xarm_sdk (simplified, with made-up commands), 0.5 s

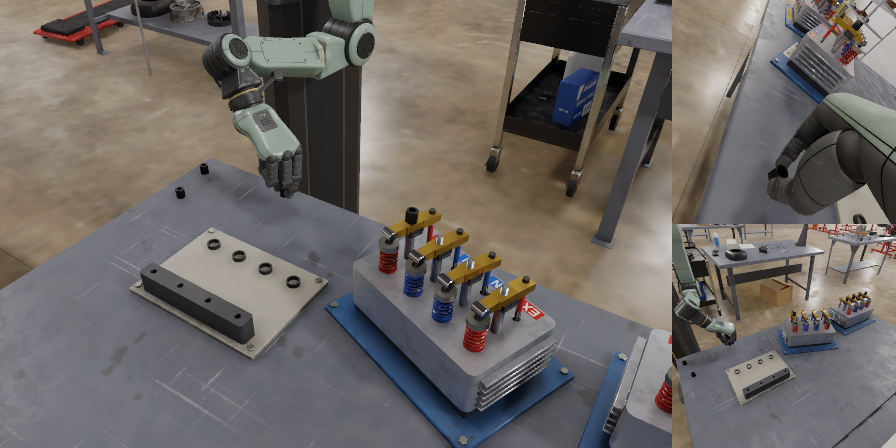R 311 -297 51, 3 0 -100, 99 15 3, 2, tips 19 41 148, 21 72 150, 8 53 82, -13 48 73. Base. Camera 1205 -687 703, -69 39 -61, 50 87 -1
arm.set_servo_cartesian([310.5, -297.4, 51.0, 178.3, 0.0, 98.5])
arm.set_gripper_position(17)
arm.move_thumb(19.2, 41.2, 148.3)
arm.move_index(21.2, 72.2, 149.6)
arm.move_middle(8.4, 53.1, 81.7)
arm.move_ring(-13.4, 48.3, 72.8)
base.move(0.0, 0.0, 0.0)

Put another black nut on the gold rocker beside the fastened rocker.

arm.set_servo_cartesian([412.8, -284.9, 113.5, 178.2, 0.0, 98.5])
arm.set_gripper_position(0)
arm.move_thumb(20.5, 50.1, 146.1)
arm.move_index(23.0, 63.4, 147.1)
arm.move_middle(8.5, 54.1, 75.9)
arm.move_ring(-13.4, 49.9, 68.5)
